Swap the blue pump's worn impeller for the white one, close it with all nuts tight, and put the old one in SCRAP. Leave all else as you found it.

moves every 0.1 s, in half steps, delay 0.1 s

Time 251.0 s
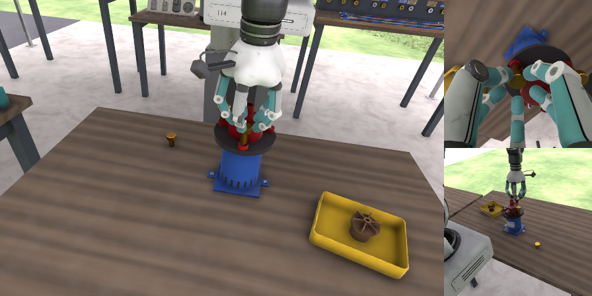C537 R516568359501600508537492592032t500477646i523492647m514519646r485519647l477492647e518444436

R498512504
hold
R498500502
hold
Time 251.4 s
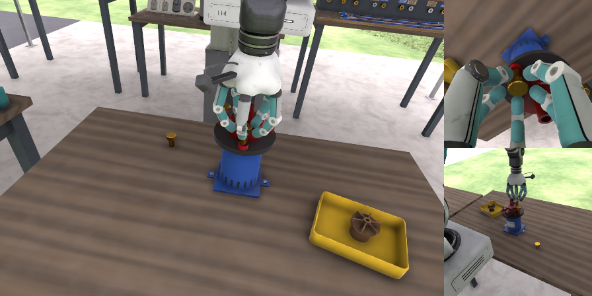C537 R516571359501600509528491596032t500477646i523492647m514519646r485519647l477492647e518445434

hold
R498498502500502500500i498501500m499500500r501499500l501500500
Rt500504501i495502500m497497500r504496500l505502500
R498498504498504500500i494502500
R498498504498506500500t500505500i494502500m497496500r504495500l505502500
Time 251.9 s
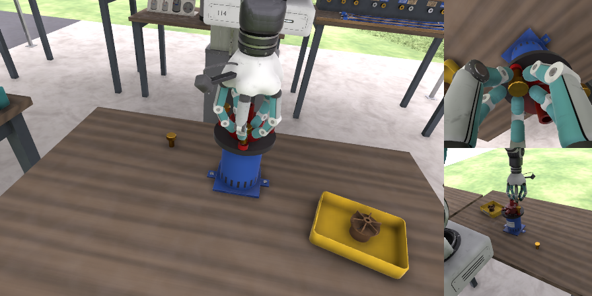C537 R516571359501600509529491595028t500478647i521494647m513518647r487517647l479493647e518445434

R498496502500512500500t500506499i494502499m497496500r501499499l505502499
R498498502502526502500t500501499i499500499m497496500l501500499
R498498502500556506500t500506497i490503495m495494496r506491495l509502496
R500498502500586508500t500512494i483506490m491487491r511484491l516504491
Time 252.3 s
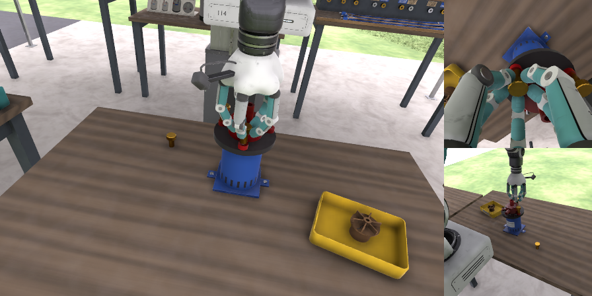C537 R516571359502600509539491591024t500481647i519494648m512516648r488517647l481494647e518446434

R500498502500598508500t500516491i477508486m487482486r514480486l522506487
R498498502500602508500t500516491m487484487r513481487
R498496502500602508500l520506488
R498496502502602508500
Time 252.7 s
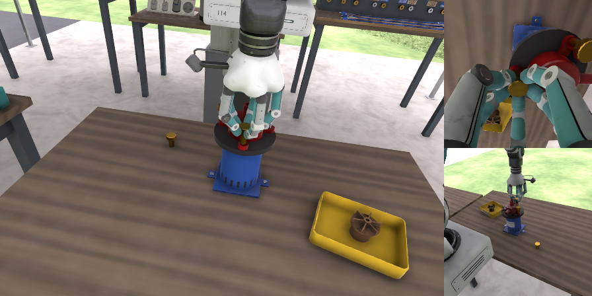C537 R516572359501600508593496536021t500481647i518494647m511514646r490515646l483495646e518445434

R498496502502602510500
R498496504502602510500
R498496504502602508500
R498496504502602508500
